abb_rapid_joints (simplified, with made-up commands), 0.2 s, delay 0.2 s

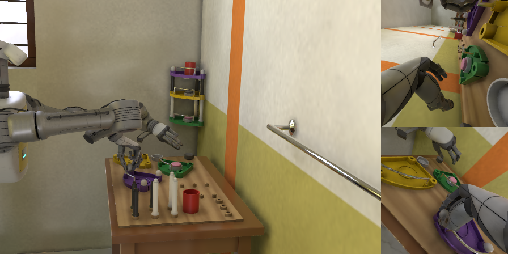R joints 97 19 -94 115 50 -78 111, 521 174 51, 0 0 -100, 97 26 0, 13, tips 16 36 133, 26 65 135, 6 66 135, -11 47 60. L joints 38 64 -26 88 128 -41 -103, 753 334 90, 75 -31 -58, 5 90 -43, 64, tips 12 -11 134, 26 -91 136, 7 -90 136, -11 -43 72. Torso joints 557. Base. Camera 364 -1765 663, 20 95 -22, 98 -20 3
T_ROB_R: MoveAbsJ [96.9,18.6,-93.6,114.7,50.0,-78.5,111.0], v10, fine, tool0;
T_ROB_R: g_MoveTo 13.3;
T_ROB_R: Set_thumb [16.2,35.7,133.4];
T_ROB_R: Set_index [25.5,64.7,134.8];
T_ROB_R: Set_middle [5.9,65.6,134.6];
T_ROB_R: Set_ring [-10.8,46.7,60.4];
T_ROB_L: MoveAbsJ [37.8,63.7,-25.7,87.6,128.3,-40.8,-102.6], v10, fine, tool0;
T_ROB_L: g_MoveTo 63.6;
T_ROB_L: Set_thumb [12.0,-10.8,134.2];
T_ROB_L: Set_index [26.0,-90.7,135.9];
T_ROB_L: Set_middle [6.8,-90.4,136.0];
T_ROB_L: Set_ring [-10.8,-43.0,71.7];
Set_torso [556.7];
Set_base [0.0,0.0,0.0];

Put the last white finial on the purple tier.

T_ROB_R: MoveAbsJ [96.6,18.5,-93.9,114.5,49.6,-78.4,111.0], v10, fine, tool0;
T_ROB_R: g_MoveTo 0.0;
T_ROB_R: Set_thumb [12.2,55.6,126.4];
T_ROB_R: Set_index [23.8,55.1,131.5];
T_ROB_R: Set_middle [6.3,55.0,130.1];
T_ROB_R: Set_ring [-10.8,46.0,60.8];
T_ROB_L: g_MoveTo 63.8;
T_ROB_L: Set_thumb [12.4,-10.3,134.2];
T_ROB_L: Set_index [26.0,-90.8,135.9];
T_ROB_L: Set_middle [6.8,-90.5,136.0];
T_ROB_L: Set_ring [-10.8,-43.0,71.6];
